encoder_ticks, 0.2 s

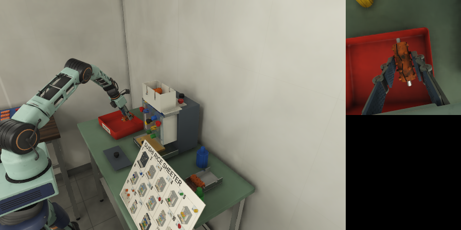R joints -34 63 18 65 -43 39 -124, 599 463 108, 38 10 -92, 25 -97 0, 38. Torso joints 435. Base. Camera 133 -830 841, 48 74 -48, 84 -54 0
1660,2770,2248,2784,1559,2487,633,38,435,0,0,2048

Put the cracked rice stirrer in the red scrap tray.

1649,2817,2229,2767,1543,2444,654,29,435,0,0,2048
